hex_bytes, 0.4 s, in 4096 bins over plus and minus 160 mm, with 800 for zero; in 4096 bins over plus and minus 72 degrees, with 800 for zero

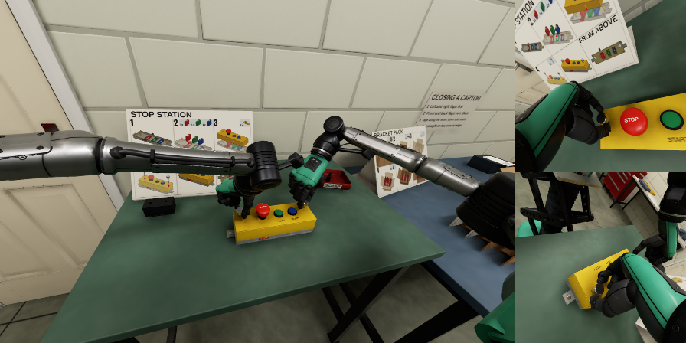R 158 337 380, -2 100 1, -70 -1 -71, 13, tips 15 27 124, 15 67 125, 7 44 74, -10 40 66, -21 39 59. L -27 335 337, 1 100 0, 56 0 -83, 12, tips 15 -28 125, 15 -67 126, 6 -43 74, -10 -40 66, -21 -39 59. Base. Camera 1295, 3 53 85, 100 -5 0

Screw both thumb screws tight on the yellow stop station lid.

8048007FD7FD7FD68EED28038287FA7FC7ED8028008008008008008008008008007F680A7FA8077FF68AFFF8157447C28238C37BE8028027DD8008007E68038057EB800800800
